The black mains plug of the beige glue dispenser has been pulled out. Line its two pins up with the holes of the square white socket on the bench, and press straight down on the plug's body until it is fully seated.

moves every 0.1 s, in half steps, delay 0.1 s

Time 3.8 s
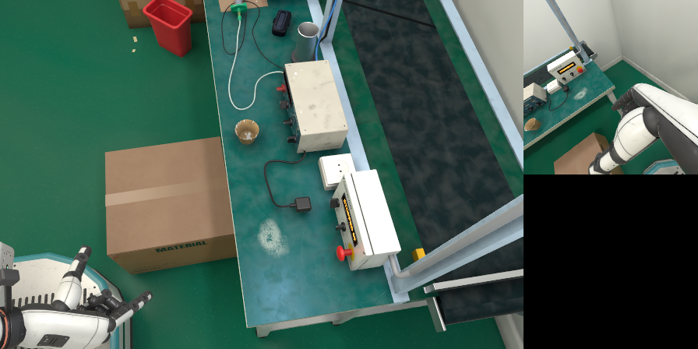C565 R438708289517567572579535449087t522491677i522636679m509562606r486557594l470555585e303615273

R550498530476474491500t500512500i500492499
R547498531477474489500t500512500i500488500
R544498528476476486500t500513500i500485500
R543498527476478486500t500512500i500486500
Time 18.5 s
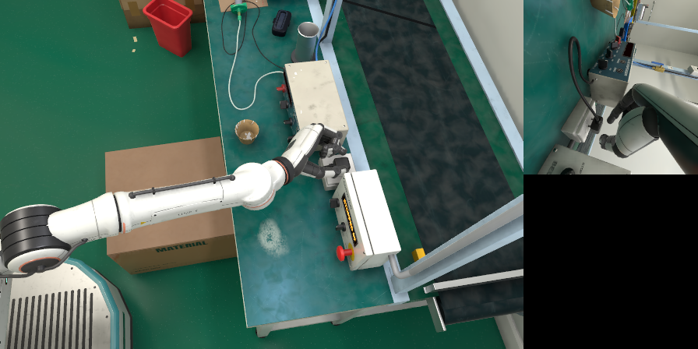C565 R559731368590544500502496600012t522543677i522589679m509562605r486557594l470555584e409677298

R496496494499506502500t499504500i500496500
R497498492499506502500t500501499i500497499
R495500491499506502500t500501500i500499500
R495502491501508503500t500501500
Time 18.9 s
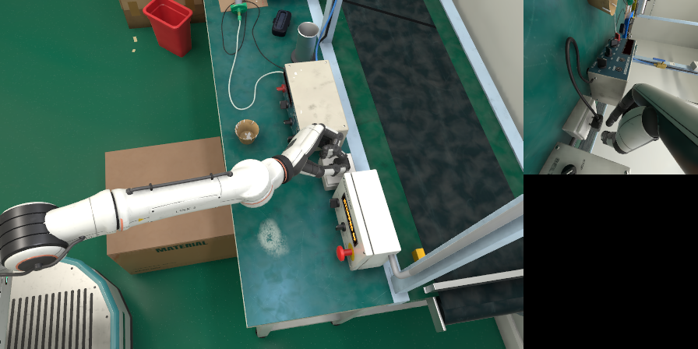C565 R559731366589545496506497600002t521549676i522582678m509562605r486557594l470555584e408676298

R495500491501508503500i500501500
R496502489
R495506491
R496510494
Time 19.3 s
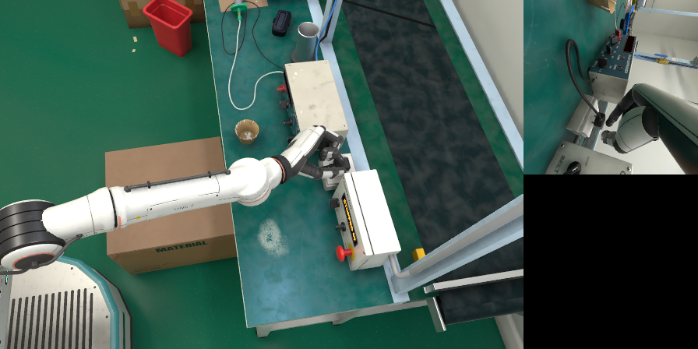C565 R559732365588547493510496599002t521550677i523583678m509562605r486557594l470555584e408674299

R497508496
R499508497
R497512496
R495520496499500502500
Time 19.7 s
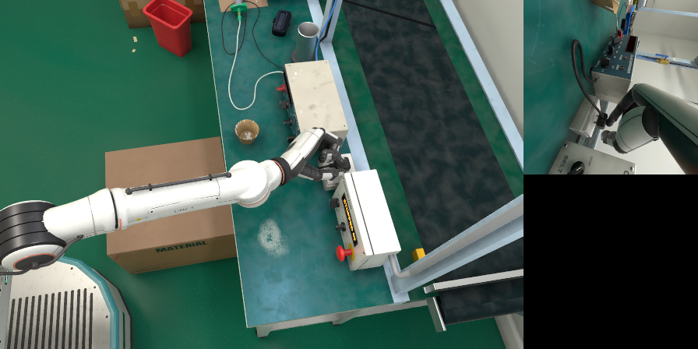C565 R559733365588546493510496599002t521550677i522583678m509562605r486557594l470555584e408674299

R495528496
R494536493
R493544492
R493550492i500499500
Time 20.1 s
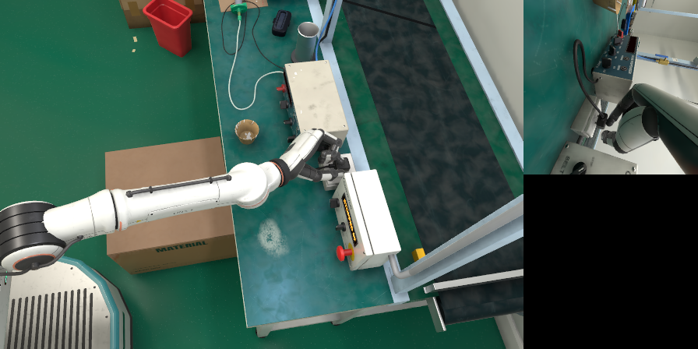C565 R559734364589545493510495599002t521550677i522584678m509562605r486557594l470555584e408675298

R491556491
R491560491
R491560491
R491560491
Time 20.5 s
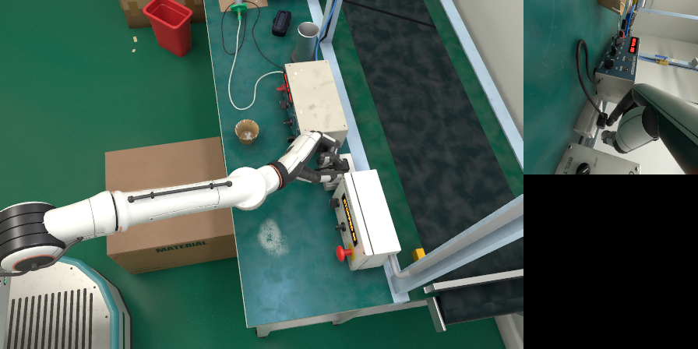C565 R558735364590544494510494599002t521550677i522584678m509562605r486557594l470555584e408675298

R491560491494502508500i500498500
hold
hold
hold
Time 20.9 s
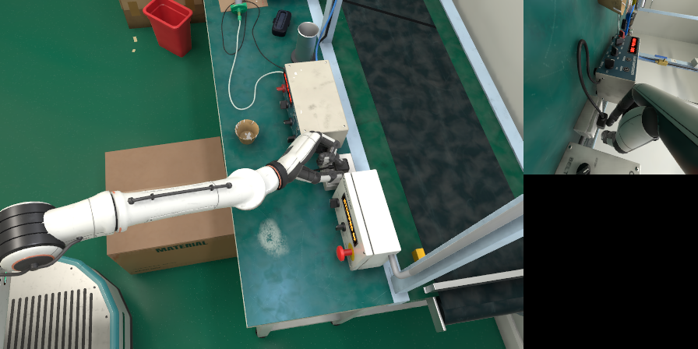C565 R558735364590543494510494599002t521550677i522584679m509562605r486557594l470555584e408675298

R495526496t500495500i500503499
R496494498t500489500i499511499
R488468501t500485500i499518499
R475442501t500486500i499522499
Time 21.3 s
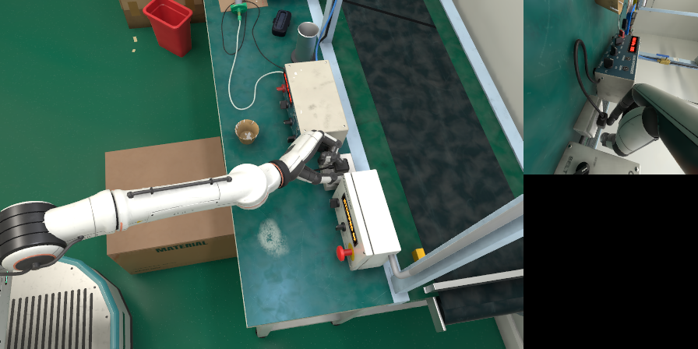C565 R558735364588547492511496599013t521542677i522590677m509562605r486557594l470555584e408675298

R458418500t500492500i500510500
R443418499i500501501
R438426500i500497501
R440434500
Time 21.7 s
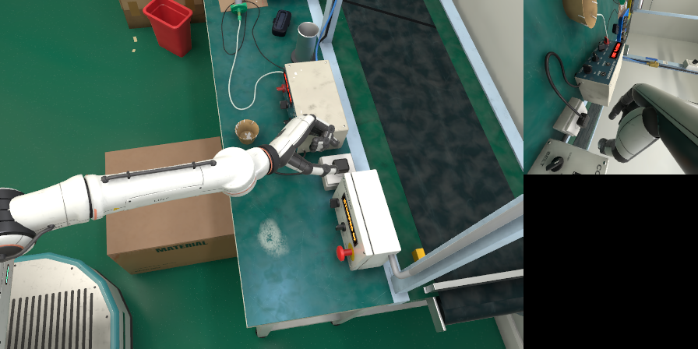C565 R550718365588546493510496599031t521531677i522604678m509562605r486557594l470555584e402660298

R445442500
R449448500
R456458499
R465468499
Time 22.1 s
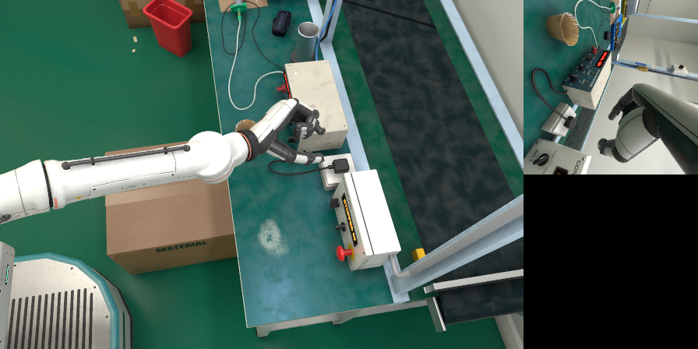C565 R539706366588546492510497599030t521531677i522603678m509562605r486557594l470555584e392645296

R479482499
hold
R497500496
hold
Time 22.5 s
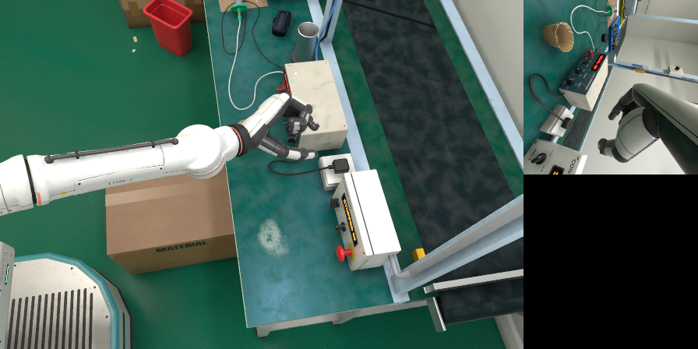C565 R536703366588547492511497599030t521531677i522603678m509562605r486557594l470555584e388641295

hold
hold
hold
hold
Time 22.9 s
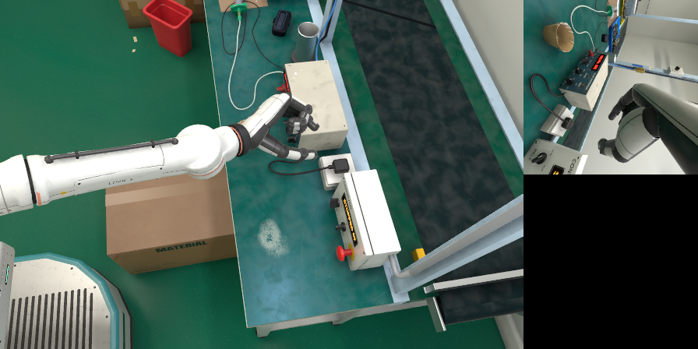C565 R536703366588547492511497599030t521531677i522603678m509562605r486557594l470555584e388640295

hold
hold
hold
hold
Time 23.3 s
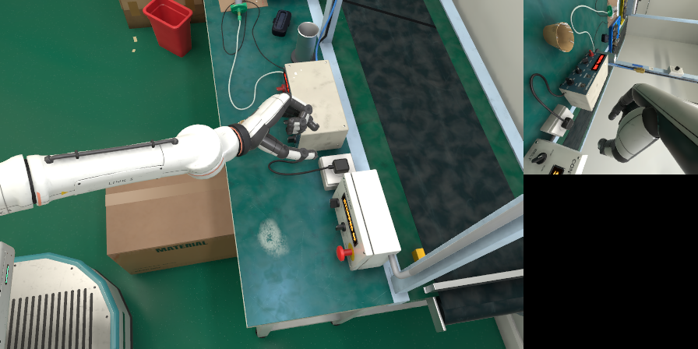C565 R536703366588547492511497599030t521531677i522603678m509562605r486557594l470555584e388640295

done
